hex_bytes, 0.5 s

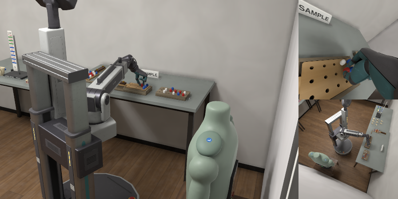R -43 832 2203, 0 100 0, 93 0 38, 0, tips 15 37 121, 16 63 122, 7 32 70, -8 29 64, -17 31 57. Base. Camera 1673, 1 40 92, 100 -2 0

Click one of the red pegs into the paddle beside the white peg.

7FB7E5831800800800FFF8168817B381277F7C0800800800800800800800800800800800800
